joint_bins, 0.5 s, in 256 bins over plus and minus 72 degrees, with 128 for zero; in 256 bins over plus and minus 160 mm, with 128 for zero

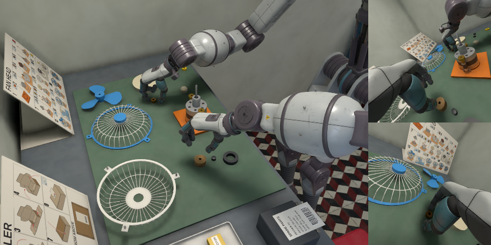R joints 25 26 -20 105 -4 -87 59, 666 -301 31, 4 -2 -100, 79 -61 4, 20, tips 21 30 154, 23 86 155, 9 55 92. L joints 89 50 -109 110 35 -23 46, 632 72 102, 14 -16 -98, -65 73 -21, 44, tips 21 -26 153, 34 -90 154, 9 -90 154. Torso joints 549. Base. Camera 943 701 844, -28 -68 -68, -92 40 -2

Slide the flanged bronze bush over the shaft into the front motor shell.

128 128 128 128 128 128 128 24 128 134 128 128 125 127 128 128 128 128 128 128 128 128 128 128 94 128 128 128 128 128 128 128 128 128 128 128 128 128
